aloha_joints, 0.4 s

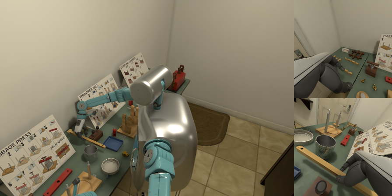R joints 51 45 -59 64 99 -67 -53, 473 -295 66, -27 4 -96, 49 87 -10, 5, tips 15 32 124, 16 59 126, 7 45 63. L joints 37 90 -43 129 49 -48 95, 449 347 277, 25 -43 -87, -87 -50 0, 26, tips 15 -19 124, 15 -75 125, 6 -44 74. Torso joints 403. Base. Camera 156 817 1175, -7 -82 -56, -100 4 7
[0.654, 1.567, -0.757, 2.245, 0.862, -0.838, 1.654, 0.27, 0.015, -0.019, 0.124, 0.015, -0.075, 0.125, 0.006, -0.044, 0.074, 0.889, 0.792, -1.028, 1.118, 1.731, -1.164, -0.920, 0.05, 0.015, 0.032, 0.124, 0.016, 0.059, 0.126, 0.007, 0.045, 0.063, 0.403, 0.000, 0.000, 0.000]

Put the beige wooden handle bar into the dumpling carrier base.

[0.653, 1.567, -0.757, 2.245, 0.860, -0.838, 1.654, 0.27, 0.015, -0.019, 0.124, 0.015, -0.075, 0.125, 0.006, -0.044, 0.075, 0.831, 1.193, -1.009, 1.711, 1.714, -0.980, -0.376, 0.00, 0.016, 0.044, 0.121, 0.018, 0.048, 0.122, 0.007, 0.045, 0.063, 0.403, 0.000, 0.000, 0.000]
